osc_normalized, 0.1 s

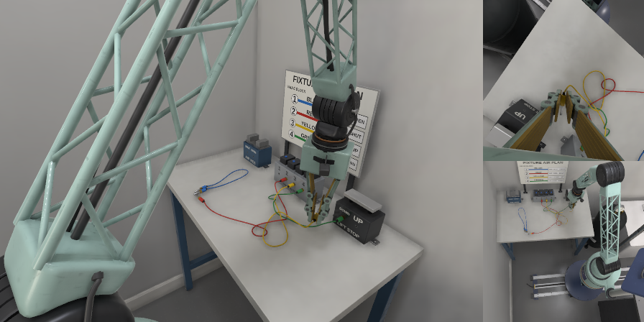R 186 -620 951, 2 0 -100, 87 50 2, 13. Camera -235 -86 1485, 74 -47 -48, -54 -84 0

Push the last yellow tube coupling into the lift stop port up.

[-0.088, -0.043, -0.035, 0.003, -0.003, -0.155, 0.92]
